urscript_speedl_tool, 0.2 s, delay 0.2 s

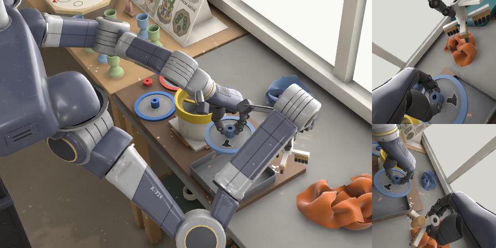R 170 968 931, 0 100 0, 22 0 98, 15, tips 15 32 124, 23 62 125, 6 61 125, -10 43 56, -22 42 51. L 46 1056 1065, -1 100 0, -98 0 -22, 16, tips 15 -31 124, 24 -62 125, 6 -63 125, -10 -43 56, -22 -42 51. Base. Camera 1253, -4 70 72, 100 6 0

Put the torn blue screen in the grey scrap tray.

speedl(in_tool([0.000, 0.000, 0.000, 0.00, 0.00, 0.00]), a=5) # right
rq_move(254) # right
set_thumb([0.000, 0.000, 0.000]) # right
set_index([0.000, 0.000, 0.000]) # right
set_middle([0.000, 0.000, 0.000]) # right
set_ring([0.000, 0.000, 0.000]) # right
set_little([0.000, 0.000, 0.000]) # right
speedl(in_tool([0.002, 0.001, 0.180, 0.00, 0.00, 0.00]), a=5) # left
rq_move(251) # left
set_thumb([0.000, 0.000, 0.000]) # left
set_index([0.000, 0.000, 0.000]) # left
set_middle([0.000, 0.000, 0.000]) # left
set_ring([0.000, 0.000, 0.000]) # left
set_little([0.000, 0.000, 0.000]) # left
set_base([0.000, 0.000, 0.00])
